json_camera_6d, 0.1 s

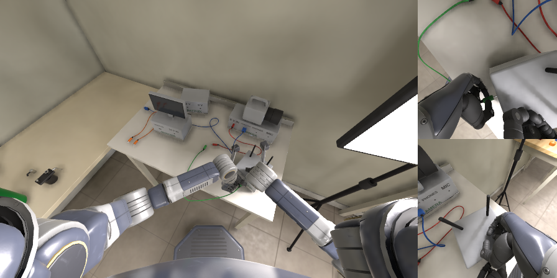R 189 138 708, -35 8 93, 92 23 32, 3, tips 17 33 106, 18 59 108, 6 43 74, -9 41 66, -21 39 60. L 150 211 732, 74 54 40, 55 -15 -82, 0, tips 18 -35 106, 20 -56 109, 6 -45 63, -10 -43 56, -22 -42 51. Base. Head 0 56. Camera 777, 0 -56 -83
{"right": {"position": [0.189, 0.138, 0.708], "rotation": [0.186, -0.971, 0.152, 0.919, 0.227, 0.322], "gripper": 0.003, "thumb": [0.017, 0.033, 0.106], "index": [0.018, 0.059, 0.108], "middle": [0.006, 0.043, 0.074], "ring": [-0.009, 0.041, 0.066], "little": [-0.021, 0.039, 0.060]}, "left": {"position": [0.150, 0.211, 0.732], "rotation": [0.383, -0.828, 0.410, 0.549, -0.153, -0.822], "gripper": 0.000, "thumb": [0.018, -0.035, 0.106], "index": [0.020, -0.056, 0.109], "middle": [0.006, -0.045, 0.063], "ring": [-0.010, -0.043, 0.056], "little": [-0.022, -0.042, 0.051]}, "base": [0.000, 0.000, 0.000], "head": [0.002, 0.978]}

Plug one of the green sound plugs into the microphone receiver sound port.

{"right": {"position": [0.187, 0.146, 0.717], "rotation": [0.202, -0.965, 0.169, 0.907, 0.250, 0.339], "gripper": 0.011, "thumb": [0.017, 0.033, 0.106], "index": [0.013, 0.074, 0.113], "middle": [0.006, 0.043, 0.075], "ring": [-0.010, 0.041, 0.066], "little": [-0.021, 0.039, 0.060]}, "left": {"position": [0.150, 0.211, 0.734], "rotation": [0.382, -0.827, 0.412, 0.552, -0.153, -0.820], "gripper": 0.000, "thumb": [0.021, -0.047, 0.099], "index": [0.021, -0.045, 0.101], "middle": [0.006, -0.044, 0.063], "ring": [-0.010, -0.043, 0.055], "little": [-0.021, -0.041, 0.051]}, "base": [0.000, 0.000, 0.000], "head": [0.001, 0.977]}
